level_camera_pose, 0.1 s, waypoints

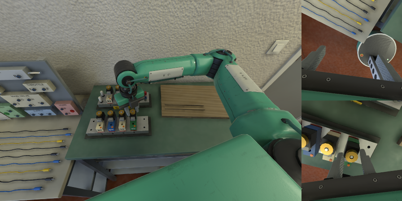R -84 444 322, -1 100 -1, 86 1 52, 34. L -532 271 77, 0 100 0, 94 0 34, 110. Base. Head -20 49. Camera 561, 0 75 66, 100 0 0
R479611330499600499586501552034 L367568269500600500594500534110 B500500500 E500500

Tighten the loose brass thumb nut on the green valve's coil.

R479611331500600499549501587034 B500501500 E502500
